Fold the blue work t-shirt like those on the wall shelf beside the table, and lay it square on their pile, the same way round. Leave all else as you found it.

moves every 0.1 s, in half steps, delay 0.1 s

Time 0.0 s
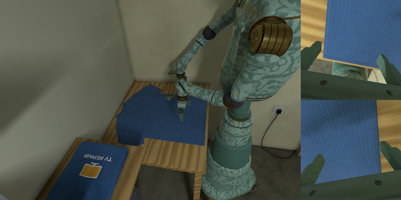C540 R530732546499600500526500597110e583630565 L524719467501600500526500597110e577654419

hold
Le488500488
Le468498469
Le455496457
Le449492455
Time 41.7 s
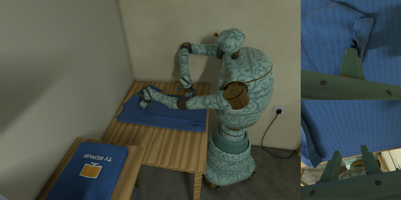C540 R549740513525597493526500596040e547663584 L454760530469593521557500582000e527702473

L519498534
L521498536
L523498538
L521500536
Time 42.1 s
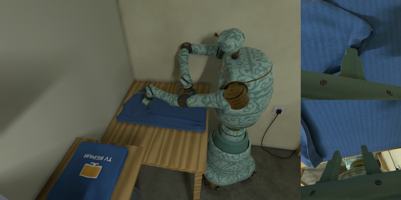C540 R549740513525597493526500596040e547663584 L458761537469593521557500582000e529700478

L519498534
L520498528
L518498518
L516496510
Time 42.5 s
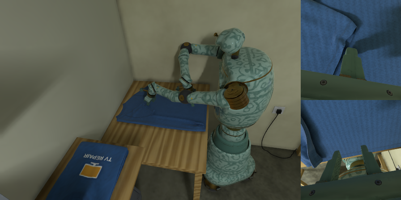C540 R549740513525597493526501596040e547663584 L463761544470593521557500582000e531697483

L516494504
L516488500
L518480498
L518474498e502526482
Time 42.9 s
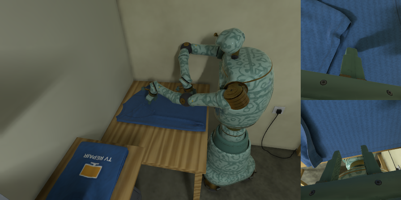C540 R549740513525597493526501596040e547663584 L466759545469593522558500582000e533701482

L516470498
L516468498
L516466496
L518466496
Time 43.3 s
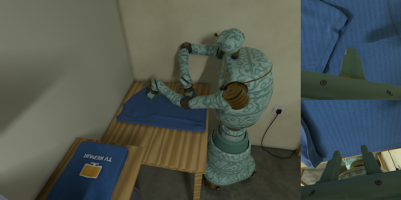C540 R549740513525597493526501596040e547663584 L469752544469593522557500582000e533706479

L516466496
L514468496
L510480498
hold
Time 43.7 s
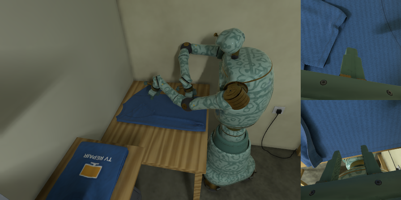C540 R549740513525597493526501596040e547663584 L472746544469593522557500582000e534709478

hold
hold
Re502518506
Re506558516
Re510584520
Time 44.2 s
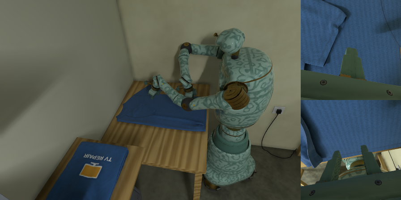C540 R549740513525597493526500597040e547665584 L472745544470593522557500582000e535709478

Re514592514
Re516590506
R502500500e520590500
Re522588494
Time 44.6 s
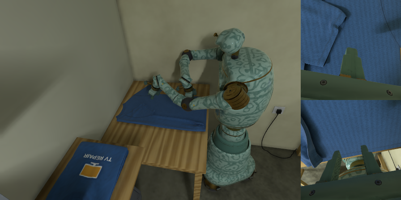C540 R549740513525597493526501597040e550683587 L472745544470593522557500582000e535709478

Re524582486
Re526578480
R500500500502500500500e526572476
Re520552480
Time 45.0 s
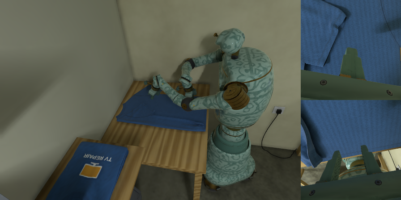C540 R549740513525597492526501597040e555700585 L472745544470593522557500582000e535709478

hold
hold
hold
R488498506502500504500e494486508 L502492478498498500500
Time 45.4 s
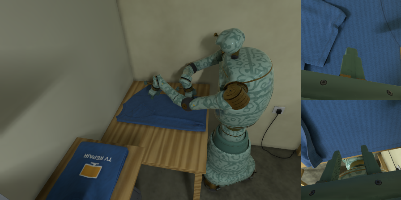C540 R549740513525597493526500596040e558707583 L472745544470593522557500582000e535709478

R476494514502502508500e492474514 L503484454498496498500
R468490517504504510500e494476516 L503480442498494496500
R466490519504504510503 L507482442496492494500
R464490521504502512500 L509484440496492494500
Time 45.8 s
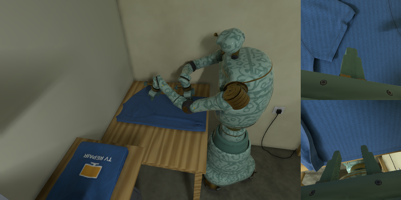C540 R545739515521598494527500596040e557703585 L472743536470593520555500583000e535712475

R464490521504502512500 L511482440496492494500
R464490521504504512500 L515484438496492494500
R462492521504504512500 L517486438496492494500
R462492523504504512500e502498506 L521490438496492494500e518524492
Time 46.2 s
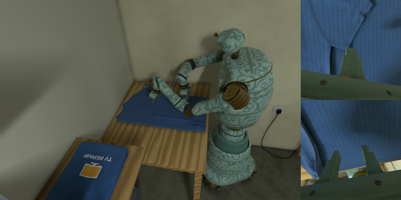C540 R537737520512599497530500595043e556700587 L475739523473595516551500586000e538718471

R460492523504502512500 L523492438494492494500
R460494523504502512500 L527496438494492492500
R462494523504504512500 L527498444494492492500
R476496516504502508500 L519500464e510512494
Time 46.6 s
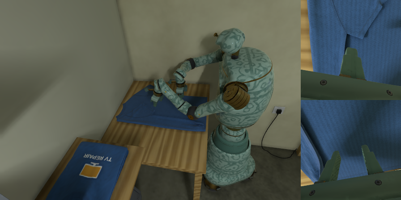C540 R528736525504600499532500595043e557700589 L479738511477596512546500589000e543723471

L508498488498498498500e479504462
R498500500500500502500 Le459498441
Le451490431
L502500500e449480425
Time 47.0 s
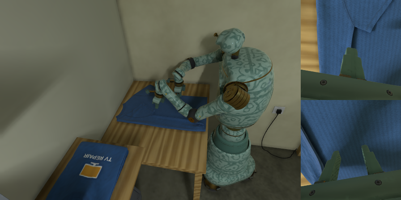C540 R525736527500600500533500595043e557699589 L481737506478597510544501590000e541724465

R502498498 L502500500e445470423
Le445460425
L502502498e447452431
Le451444437
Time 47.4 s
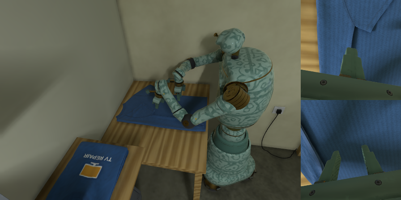C540 R525736526500600500533500594043e557700589 L481738506478597509544501590000e530719450

Le455440445
L500498500502500498500e457434453
R492498506502502502503 L508500484500498496500e471446454
R474498518504502508500 L525500458498496492500e487468446
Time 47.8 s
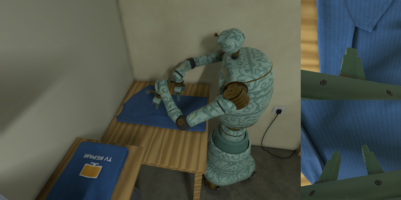C540 R525736526500600500533500594043e557699589 L482738506478597510543501590000e520707438

R462498523504502512500 L541500441498494490500
R458500525504504510500e506512500 L547500437496492488500
R456498527504504508500e504512496 L551502439496492488500
R458500527504502508500 L553502443496492488500
